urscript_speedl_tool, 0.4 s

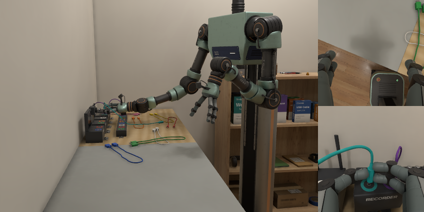R -334 343 1861, -99 11 7, 5 -13 99, 5, tips 0 -12 129, 12 10 130, -12 10 131. L 176 278 1331, -37 91 -17, -42 0 91, 126, tips 0 75 145, 12 -74 147, -12 -74 147. Base. Camera 1228, 0 17 99, 100 1 0

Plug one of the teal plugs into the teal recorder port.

speedl(in_tool([-0.013, -0.003, 0.004, 0.00, 0.00, 0.00]), a=5) # right
rq_move(255) # right
set_thumb([0.000, 0.006, -0.002]) # right
set_index([0.000, 0.000, 0.000]) # right
set_middle([0.000, -0.004, -0.002]) # right
speedl(in_tool([0.000, 0.000, 0.000, 0.00, 0.00, 0.00]), a=5) # left
rq_move(0) # left
set_thumb([0.000, 0.000, 0.000]) # left
set_index([0.000, 0.000, 0.000]) # left
set_middle([0.000, 0.000, 0.000]) # left
set_base([0.000, 0.000, 0.000])
